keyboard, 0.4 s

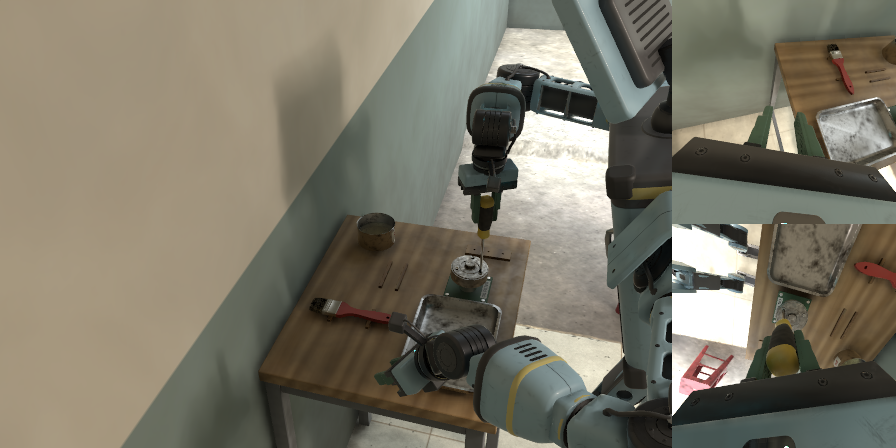R 262 828 1182, 0 100 1, -99 0 -15, 29. L 36 874 798, -51 71 49, 69 -1 72, 31. Base. Camera 1053, -4 57 82, 100 7 0

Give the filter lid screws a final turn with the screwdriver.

R> d1 e23 x28
